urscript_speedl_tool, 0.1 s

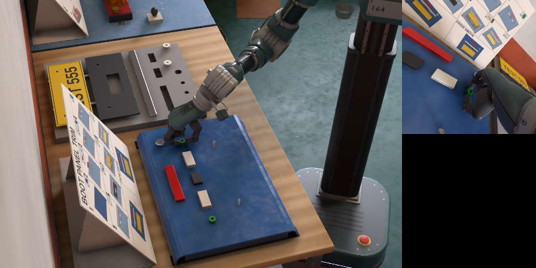R -41 1238 1286, -3 100 -1, -98 -3 -21, 5, tips 17 32 106, 18 61 108, 6 44 68, -10 42 60, -21 40 55. Base. Camera 1271, 1 68 73, 100 -1 0

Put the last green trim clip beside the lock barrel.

speedl(in_tool([0.000, 0.000, 0.000, 0.00, 0.00, 0.00]), a=5)
rq_move(236)
set_thumb([0.000, 0.000, 0.000])
set_index([-0.004, 0.016, 0.001])
set_middle([0.000, 0.000, 0.000])
set_ring([0.000, 0.000, 0.000])
set_little([0.000, 0.000, 0.000])
set_base([0.000, 0.000, 0.00])
